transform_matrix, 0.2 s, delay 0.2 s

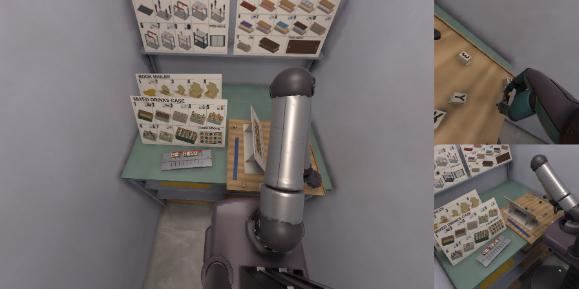R 307 -273 70, 0 0 -100, 2 -100 0, 9, tips 15 30 124, 16 63 125, 6 44 66, -9 40 58, -21 40 53. Base. Head 3 57. Camera 12 157 842, 54 3 -84, 5 -100 0
matrix: 1.000 0.016 0.002 0.307 0.016 -1.000 -0.003 -0.273 0.002 0.003 -1.000 0.070; gripper: 0.009; thumb: 0.015 0.030 0.124; index: 0.016 0.063 0.125; middle: 0.006 0.044 0.066; ring: -0.009 0.040 0.058; little: -0.021 0.040 0.053
base: 0.000 0.000 0.000
head: 0.048 1.001

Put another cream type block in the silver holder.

matrix: 1.000 0.016 0.001 0.307 0.016 -1.000 -0.003 -0.273 0.001 0.003 -1.000 0.077; gripper: 0.000; thumb: 0.017 0.047 0.118; index: 0.018 0.047 0.119; middle: 0.007 0.045 0.063; ring: -0.010 0.043 0.056; little: -0.021 0.041 0.051
